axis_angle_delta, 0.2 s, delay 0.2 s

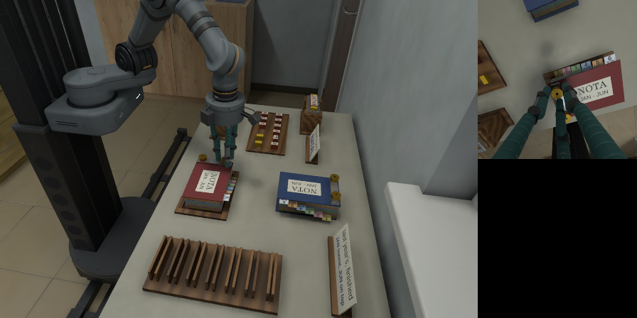R 514 -112 81, 0 0 -100, 39 -92 0, 30. Base. Camera 664 -827 655, -12 77 -62, 99 17 2

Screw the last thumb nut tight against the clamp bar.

position: 0.0 0.0 0.0; rotation: 0.00 0.00 1.00 51.6
base: 0.0 0.0 0.0
